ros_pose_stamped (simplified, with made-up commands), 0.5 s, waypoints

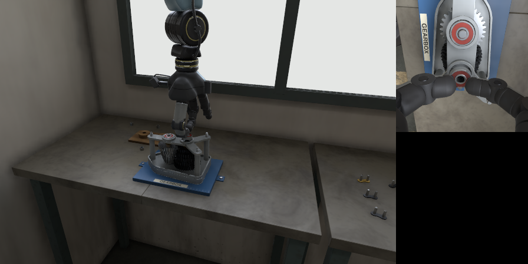R 554 248 137, -1 -1 -100, 83 56 -1, 10, tips 0 -19 157, 30 124 158, 0 14 159, -30 122 160. Camera 147 -300 463, 57 70 -43, 78 -63 1
pose: {position: {x: 0.5542, y: 0.2480, z: 0.1373}, orientation: {x: -0.469, y: -0.883, z: 0.007, w: 0.001}}
gripper: {position: 0.0100}
thumb: {thumb_x: 0.0000, thumb_y: -0.0193, thumb_z: 0.1575}
index: {index_x: 0.0303, index_y: 0.1240, index_z: 0.1576}
middle: {middle_x: 0.0000, middle_y: 0.0140, middle_z: 0.1594}
ring: {ring_x: -0.0303, ring_y: 0.1219, ring_z: 0.1596}

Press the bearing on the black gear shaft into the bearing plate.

pose: {position: {x: 0.5542, y: 0.2486, z: 0.1250}, orientation: {x: -0.469, y: -0.883, z: 0.007, w: 0.001}}
gripper: {position: 0.0150}
thumb: {thumb_x: 0.0000, thumb_y: -0.0196, thumb_z: 0.1578}
index: {index_x: 0.0303, index_y: 0.1248, index_z: 0.1566}
middle: {middle_x: 0.0000, middle_y: 0.0178, middle_z: 0.1598}
ring: {ring_x: -0.0303, ring_y: 0.1253, ring_z: 0.1561}
